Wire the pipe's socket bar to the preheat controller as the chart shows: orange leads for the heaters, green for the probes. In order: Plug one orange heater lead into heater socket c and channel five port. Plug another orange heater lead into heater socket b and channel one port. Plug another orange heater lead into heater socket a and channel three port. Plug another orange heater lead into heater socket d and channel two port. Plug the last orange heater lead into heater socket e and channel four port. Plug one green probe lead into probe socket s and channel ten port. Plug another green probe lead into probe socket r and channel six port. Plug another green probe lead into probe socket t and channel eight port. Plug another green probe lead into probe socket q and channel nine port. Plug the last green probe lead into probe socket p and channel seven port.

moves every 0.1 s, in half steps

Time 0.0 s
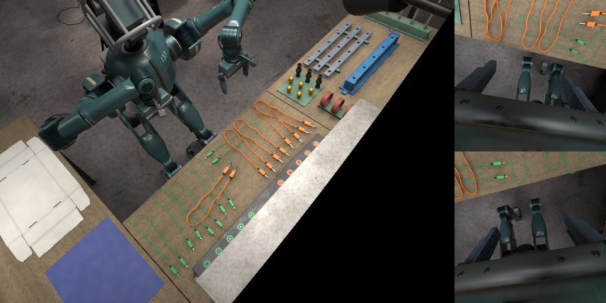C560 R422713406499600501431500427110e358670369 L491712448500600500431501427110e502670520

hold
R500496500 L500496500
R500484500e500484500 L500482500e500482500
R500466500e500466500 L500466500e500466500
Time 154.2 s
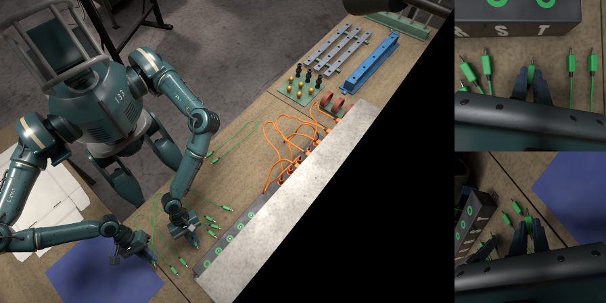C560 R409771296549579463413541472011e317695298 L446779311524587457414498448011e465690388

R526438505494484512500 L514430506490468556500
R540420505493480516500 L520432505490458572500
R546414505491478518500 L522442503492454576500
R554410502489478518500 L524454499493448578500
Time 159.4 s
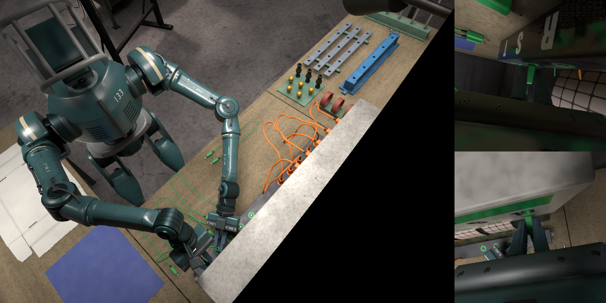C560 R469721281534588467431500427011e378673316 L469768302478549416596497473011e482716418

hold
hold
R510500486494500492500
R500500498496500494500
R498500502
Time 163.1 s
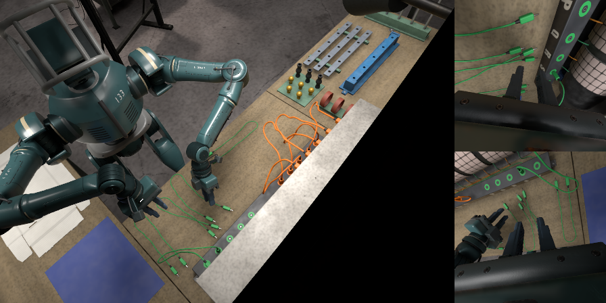C560 R429709323529596497428520434023e343659303 L463754344510589455557457430023e492684431

R425534594528498511500e460514489 L485488586543548457500
R435560590520492509500e474522489 L485490586543552459500
R456586575504486504500 L489494584541556465500
R474602559490480500500 L493496584543558471500
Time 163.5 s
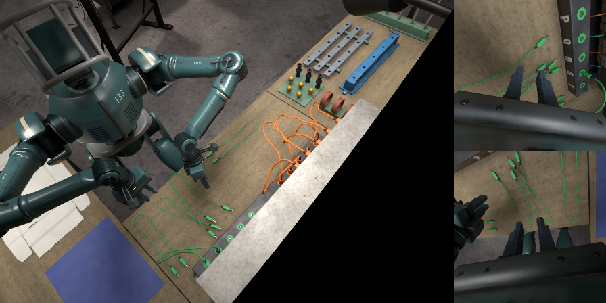C560 R417723339524597506431522431023e337663301 L460752362522594476516472405023e490674430

R493610542478476497500 L497500578539558479500
R503614530472474495500 L500502572535560485500
R507602520470476495500e566522508 L502504562528552489500
R510584514472478495500 L502504550522544493500
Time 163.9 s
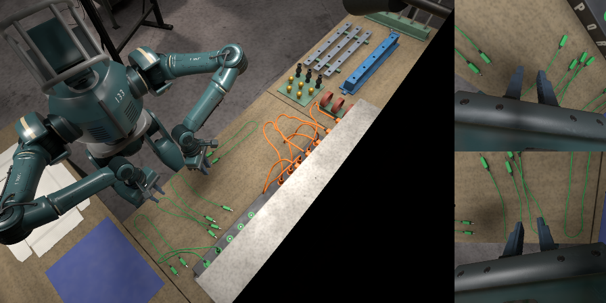C560 R418745345528596492445509417023e347668301 L460752376526596488476494403023e490670434

R510564508476484497500 L503504536516532499500
R508546504482488497500 L503504524510522500500
R506524500490494500500 L502502510504512500500
R502510500496498500500 L500502504
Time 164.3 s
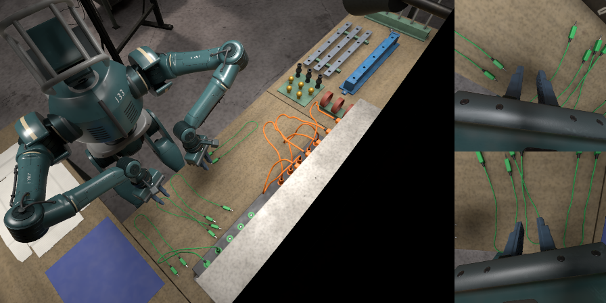C560 R419753346530594484451501413023e356672303 L460752380524597490462500407023e491669438

hold
hold
R512508502500502498500 L504508498500500496500
R526518505 L510518496498500492500e498502486
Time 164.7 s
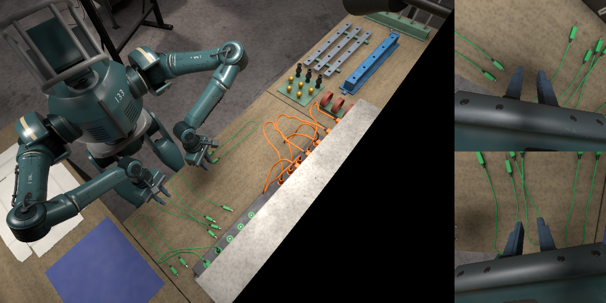C560 R421754347530594484450501413023e357673303 L461754380526596491462501407023e491670437

R550536506496502496500 L522534493494500486500e499510480
R572550504494502492500 L532544487491500482500e501524480
R588560495494500488500 L541550477491500478500e505548478
R593558483492498486500 L547548472491500478500e503552478
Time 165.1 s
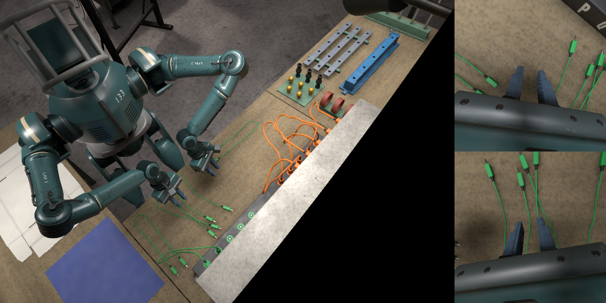C560 R433763347535592481450501414023e368680307 L467761377537592486462501407023e491675433

R581548473492494486500 L541538469491500482500e499538478
R565536468494492488500 L533528473492500486500e499522482
R543522469494492490500 L523516479496500492500
R527512477 L516510487498500496500
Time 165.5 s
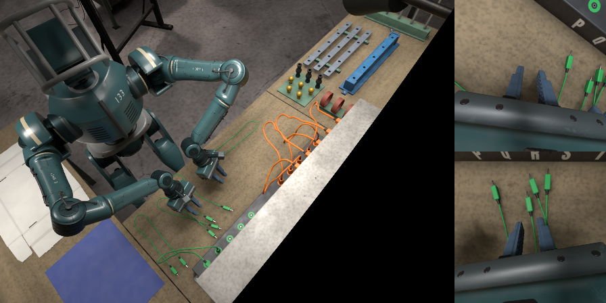C560 R448772341544587478454501411023e373687310 L474768372546587482462501407023e491681429

R512506490498498498500 L508504492
R504502496
hold
hold
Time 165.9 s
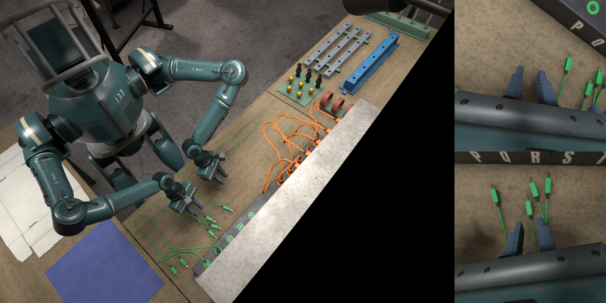C560 R449772340544587478455501411023e373688310 L475768371547586481462501407023e491681429

R510508494500500498500
R522520489
R531532485500502500500
R531540485
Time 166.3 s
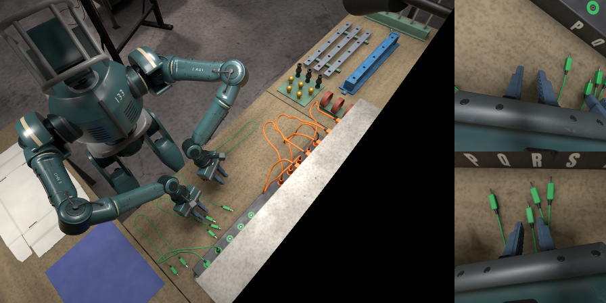C560 R453777338544587478454501411023e375691312 L475768371547586481462501407023e491681429

R522538487500502500500
R514534492
R508524496
R504518500500500498477
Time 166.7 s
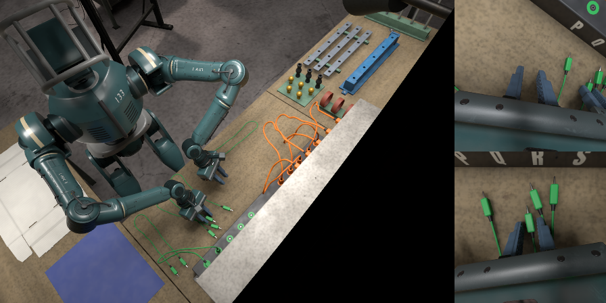C560 R456783337544587478453501412023e377696314 L475768371547586481462501407023e491681429

hold
R500504498500500500500
R502504504
hold
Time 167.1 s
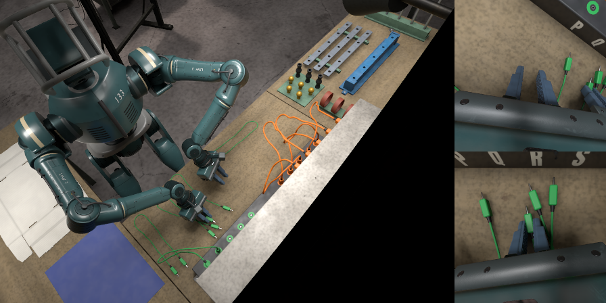C560 R456783336545586477453501412012e377696314 L475768371547586481462501407023e491681429

hold
R500502502
R498488504
R496470504504498500500 L498500498
R488448496520492495500 L488502488
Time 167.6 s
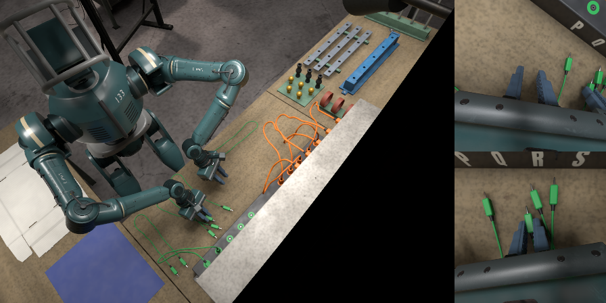C560 R456781337545587478454502411011e377695313 L475768371547586481462501407023e491681429

R480440489536482487500 L477504473
R477452483547476482500 L462506449500500498500
R479470483547476482500 L452508428
R487482484537482483500 L462510423
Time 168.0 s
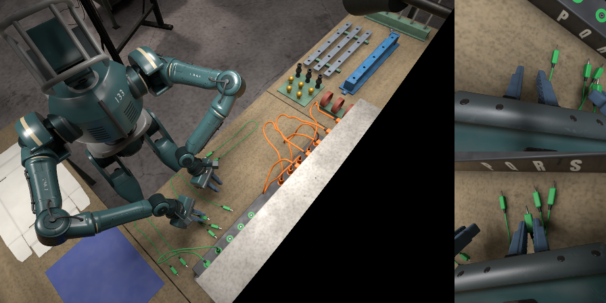C560 R452772334553584506466528410011e360690303 L469769363547586481462501408023e487684417

R492490488522490487500 L482512427
R496496496510494494500 L500508446
L509506468500502502500
L510502486
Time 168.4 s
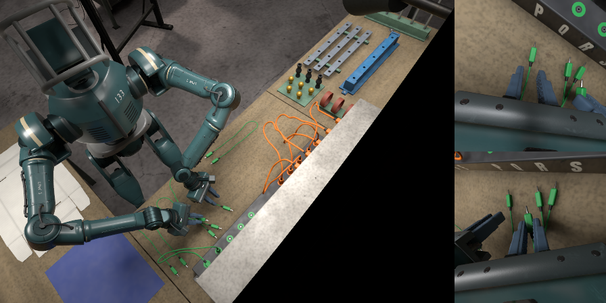C560 R451770332558578522475543413011e355691301 L467771350547586482462501408023e483686409

R500502500500500500500
hold
R500500500
hold
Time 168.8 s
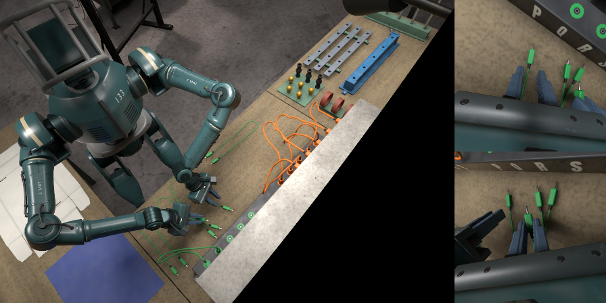C560 R451770332558578522475543413011e355691301 L467771349547586481461501408023e483686409

Re490512498
Re484534497
Re474550497
Re476558501
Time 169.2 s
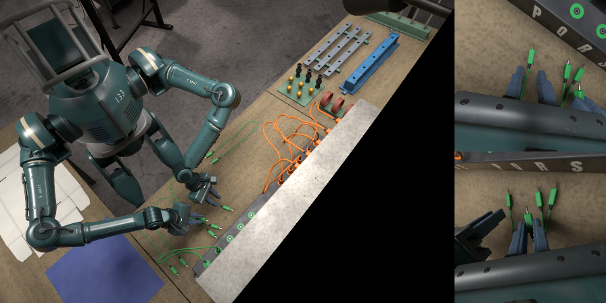C560 R451770332558578522475543413011e352697301 L468772349547586481461501408023e483686409

Re476556503
Re480556507
R500502500e484548507
Re492526506
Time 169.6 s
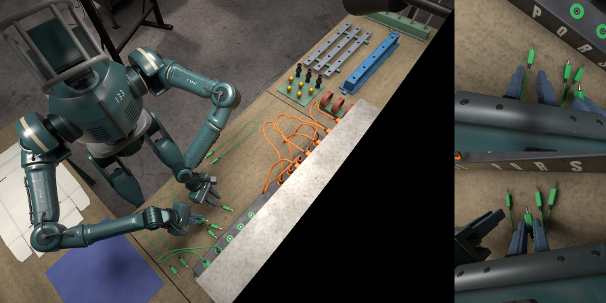C560 R451770332558578522475543413011e348708302 L468771349547586481461501408023e483686409

hold
hold
hold
hold
L512508494
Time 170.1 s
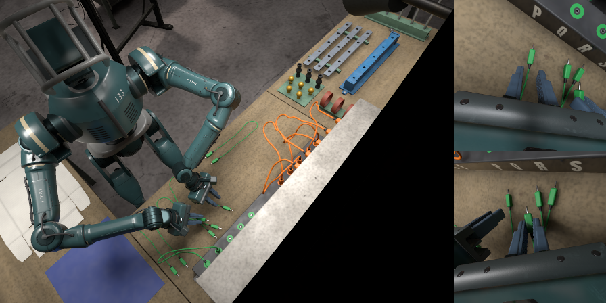C560 R451770332558578522475543413011e348709302 L468771349547586481461501408023e483686409

L526518489
L535532485500498498500
L535540485
L526540489
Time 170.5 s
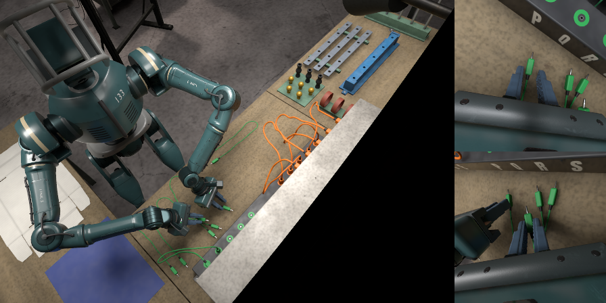C560 R451770332558578522475543413011e348709302 L474777347548586482462501407023e483689409

L516534495498500500500
L508524496
L502516498500500500477
hold
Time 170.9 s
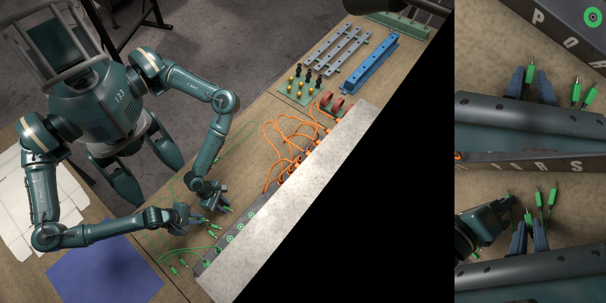C560 R451770332558578522475543413011e348709302 L476783346548586481462501407023e482693408

L500502500
hold
hold
hold
R498500502 L500500502
